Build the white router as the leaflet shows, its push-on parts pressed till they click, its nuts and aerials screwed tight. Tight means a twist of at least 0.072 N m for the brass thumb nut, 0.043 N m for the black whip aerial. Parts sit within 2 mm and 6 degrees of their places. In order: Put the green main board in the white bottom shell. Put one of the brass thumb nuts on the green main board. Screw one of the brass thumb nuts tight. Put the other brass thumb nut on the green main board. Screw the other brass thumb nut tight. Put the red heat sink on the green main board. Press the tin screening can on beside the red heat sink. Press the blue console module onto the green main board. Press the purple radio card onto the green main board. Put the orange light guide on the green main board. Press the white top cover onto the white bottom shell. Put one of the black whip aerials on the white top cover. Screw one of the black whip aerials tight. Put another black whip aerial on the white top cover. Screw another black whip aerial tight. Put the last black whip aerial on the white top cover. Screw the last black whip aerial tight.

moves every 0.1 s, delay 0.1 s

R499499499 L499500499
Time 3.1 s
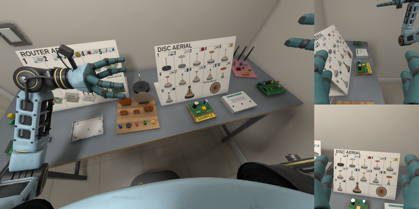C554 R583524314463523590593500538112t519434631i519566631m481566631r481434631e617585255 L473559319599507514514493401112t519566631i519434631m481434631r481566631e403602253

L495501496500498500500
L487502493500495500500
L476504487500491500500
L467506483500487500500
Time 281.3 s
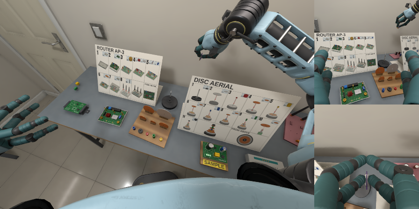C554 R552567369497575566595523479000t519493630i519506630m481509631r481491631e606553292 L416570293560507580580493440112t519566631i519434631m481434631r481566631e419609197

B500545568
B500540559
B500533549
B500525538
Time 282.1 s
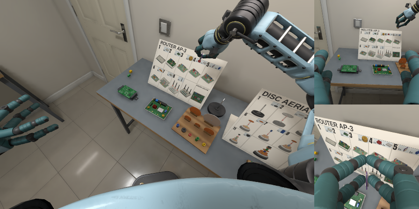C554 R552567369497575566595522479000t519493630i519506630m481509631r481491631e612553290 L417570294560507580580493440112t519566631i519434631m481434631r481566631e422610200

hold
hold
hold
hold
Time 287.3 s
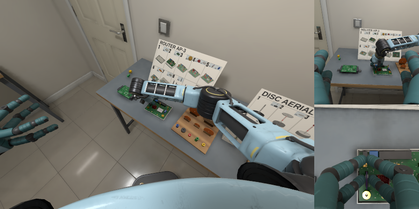C554 R494640360526589538583500445000t519493630i519506630m481509631r481491631e548578308 L416570293560507580580493440112t519566631i519434631m481434631r481566631e421609200

hold
R502502499500500500500
Rt500500499i500499500m500497499r500503499
Rt500497500i500503500m500500499r500500499
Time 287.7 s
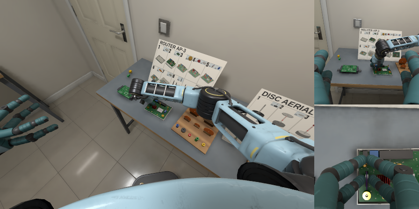C554 R494641360526589538583500445000t519493630i519506630m481509631r481491631e548579308 L416570293560507580580493440112t519566631i519434631m481434631r481566631e421610200

Rt500496501i500505501m500502500r500498500
R501500499499500501500m500502500r500498500
R501498500494500505500t500498501m500502500r500498500
R502496501488500509500
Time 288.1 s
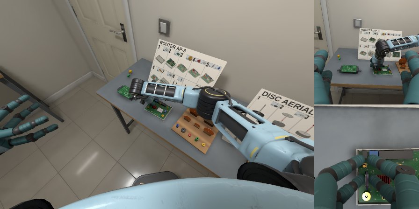C554 R494642360525589537583500444005t519489631i519510631m481511631r481489631e549579307 L416570293560507580580493440112t519566631i519434631m481434631r481566631e421609200

R502494502483500512500i500501500
R503493502482499513500t500505500i500494500m500496500r500505500
R502494502486500510500r500505500
R502497501t500506500m500496500
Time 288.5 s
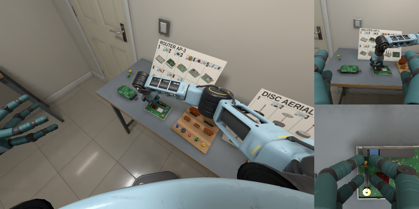C554 R494640360515596522583500445002t519491631i519509631m481510631r481490631e551578308 L416570293560507580580493440112t519566631i519434631m481434631r481566631e421609199

Ri500496500m500495500r500505500
R500499499499496501500t500502500i500497499m500499500r500501500
R498499500500477500500t500504498i500493497m500496498r500505498
R496499501500456500500
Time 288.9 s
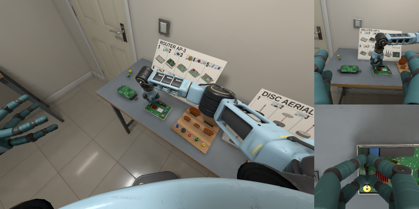C554 R494640360511598517584500446000t519494632i519507632m481508631r481493632e552577308 L416570293560507580580493440112t519566631i519434631m481434631r481566631e421609199

R494499501500439500500t500505498i500492497m500494498r500506498
R493500500500434500500t500505498r500506498
R495501499500449500500r500505498
R497503499500469500500t500504498i500493497
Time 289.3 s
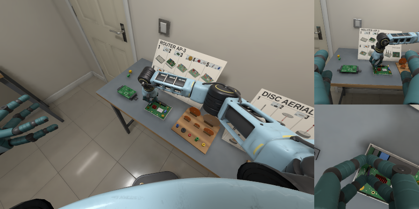C554 R491640361500598520600500503000t519494632i519506632m481507631r481494631e556576309 L416570293560507580580493440112t519566631i519434631m481434631r481566631e421609200

R499505499
R501506499
R501507499
R501508499i500494497m500495498
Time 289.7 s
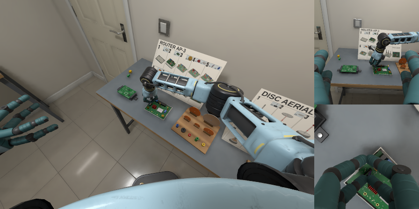C554 R491640361496598520598500522000t519494631i519506632m481507631r481494631e557576309 L416570293560507580580493440112t519566631i519434631m481434631r481566631e421610200

R501508499t500503498
R501509499
hold
R501506498i500495497
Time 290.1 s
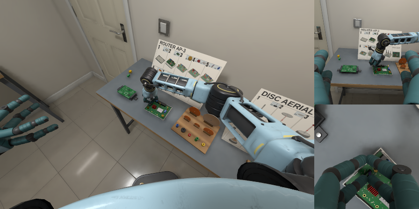C554 R491641362496598520598500522000t519494631i519506631m481509631r481495630e556576309 L416570294560507580580493440112t519566631i519434631m481434631r481566631e421610200

R501501498
R501496498t500503499
R501492498t500498500i500500499m500497499r500500499
R501489498t500490500i500509500m500504499r500492500
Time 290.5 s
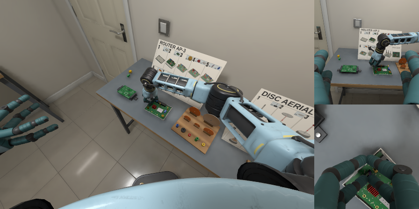C554 R491641361496598520598500522000t519494631i519506631m481509631r481495631e557576309 L416570293560507580580493440112t519566631i519434631m481434631r481566631e421609200

R501485498t500486500i500515500m500510500r500487501
R501485498t500488500r500488501
R501488499
Rt500498500i500503500r500496500
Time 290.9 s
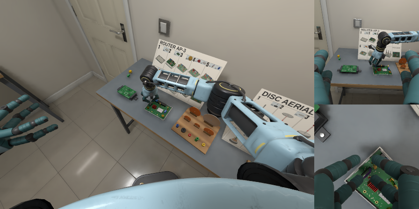C554 R491637361496598520598500521022t519480631i519519631m481517631r481484631e558575310 L416570293560507580580493440112t519566631i519434631m481434631r481566631e421609200

hold
Rt500501500
Ri500499500
hold
R502498499t500501500
R507487499502503501500i500499500
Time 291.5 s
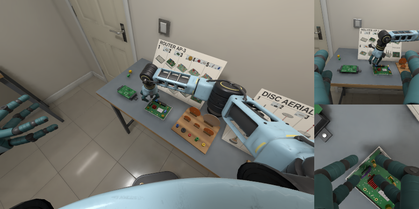C554 R491636361496598520598500521024t519480631i519520631m481519631r481481631e558574310 L416570293560507580580493440112t519566631i519434631m481434631r481566631e421609199

R516474499503507503500t500494500i500506500m500507500r500493500
R533461499507514507500t500484500i500516500m500517500r500483500e545495498
R550454498509521511500
R564451498510528514500
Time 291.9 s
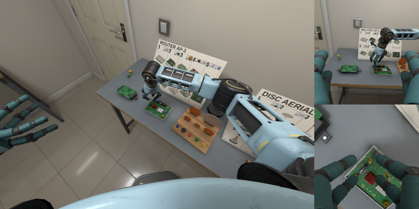C554 R496628361494597524599503513041t519471631i519528631m481527632r481472631e570573309 L416570293560507580580493440112t519566631i519434631m481434631r481566631e422609199

R572451498509533517500
R575451498505537516500r500498500
R575452498502540515500
R575452498500542514500
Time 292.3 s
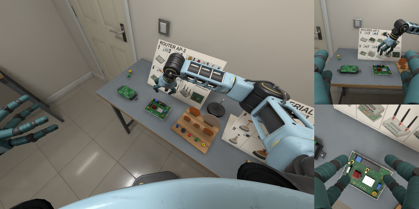C554 R517613361488592536596520480054t519465631i519535631m481535631r481465631e592570302 L416570293560507580580493440112t519566631i519434631m481434631r481566631e421610200

R575453498500544514500
R575453498503545514500
R575453498506546514500
R575452498508545514500
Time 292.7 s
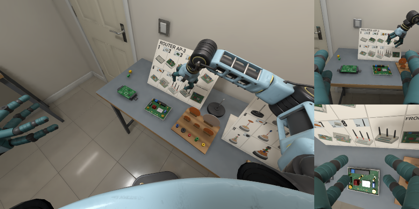C554 R540599361492590543573534441054t519465631i519535631m481535631r481464631e607565292 L416570293560507580580493440112t519566631i519434631m481434631r481566631e421610200

R575452498510544513500
R575452498512543511500
R574453498513541509500
R573454498513537507500
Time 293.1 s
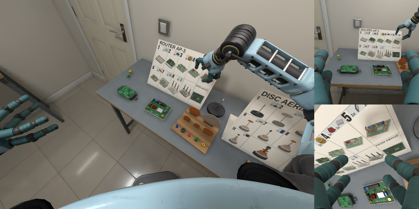C554 R563584361503584554534550420054t519465631i519535631m481535631r481464631e617558281 L416570294560507580580493440112t519566631i519434631m481434631r481566631e421610200

R570455498512533507500
R562460498510526506500
R553466498508520506500
R540474498506513505500
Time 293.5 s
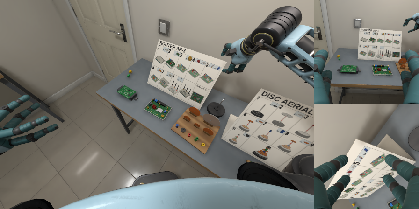C554 R584571361516578561502561421054t519465631i519535631m481535631r481464631e622553271 L416570294560507580580493440112t519566631i519434631m481434631r481566631e421610200

R528481498504509503500
R517488498
hold
R503497499
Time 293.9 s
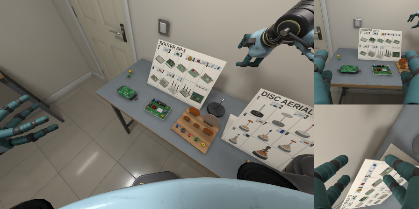C554 R593565360519576562492564424054t519465631i519535631m481535631r481464631e623551268 L416570294560507580580493440112t519566631i519434631m481434631r481566631e421610200

hold
hold
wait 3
R498499499
hold
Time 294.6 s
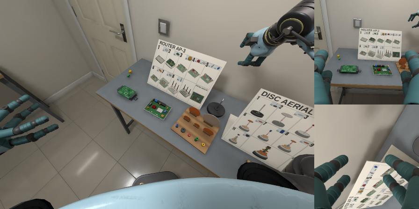C554 R593565360519576562492564424054t519465631i519535631m481535631r481464631e623551268 L416570294560507580580493440112t519566631i519434631m481434631r481566631e421610200

hold
hold
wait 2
R500500498 B500497494
B500493483
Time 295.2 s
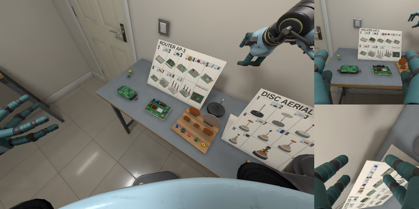C554 R593565360519576562492564424054t519465631i519535631m481535631r481464631e624551268 L416570294560507580580493440112t519566631i519434631m481434631r481566631e421610200

B500488469
B500483457
B500478446
B500475437
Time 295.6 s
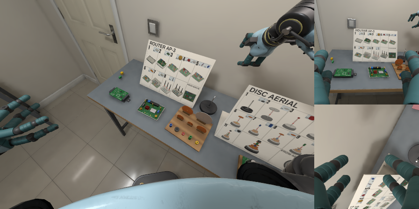C554 R593565360520576562492564424054t519465631i519535631m481535631r481464631e626551265 L416570294560507580580493440112t519566631i519434631m481434631r481566631e422610202

B499472429
B499470423
B499468420
B499468420
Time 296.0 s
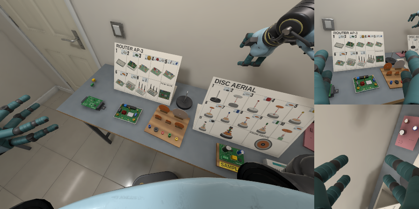C554 R593565360519576562492564424054t519465631i519535631m481535631r481464631e627551264 L416570293560507580580493440112t519566631i519434631m481434631r481566631e422609202

R500499499 B499469421
B499470424
B499472429
B499475437
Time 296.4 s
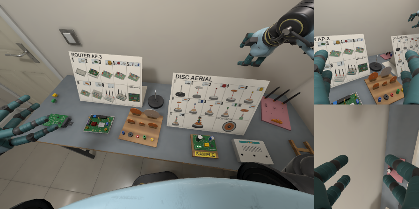C554 R593565360519576562492564424054t519465631i519535631m481535631r481464631e626551265 L416570293560507580580493440112t519566631i519434631m481434631r481566631e421609202

B500479447
B500483458
B500488470
B500494483
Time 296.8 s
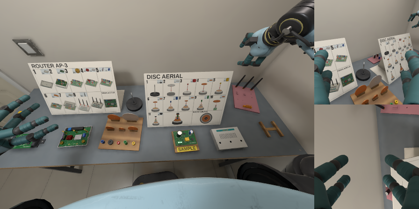C554 R593565360519576562492564424054t519465631i519535631m481535631r481464631e623551267 L416570294560507580580493440112t519566631i519434631m481434631r481566631e420610200

hold
hold
hold
hold
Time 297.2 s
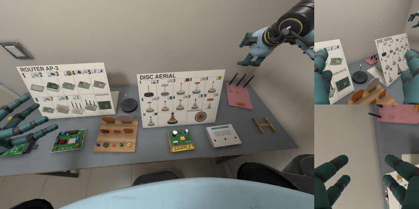C554 R593565360519576562492564424054t519465631i519535631m481535631r481464631e623551268 L416570294560507580580493440112t519566631i519434631m481434631r481566631e421610200

hold
R509511499500504504500
R518523499499509508500
R530540500497518516500
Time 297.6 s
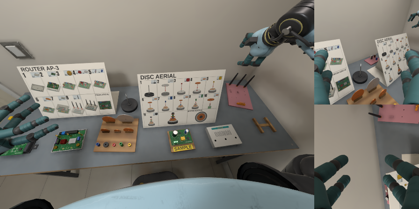C554 R594566360519576562490564424054t519465631i519535631m481535631r481464631e624551266 L416570294560507580580493440112t519566631i519434631m481434631r481566631e421610200

R540553500496526522500
R547562500494536528500
R551567500493543532500
R552568501492550533500
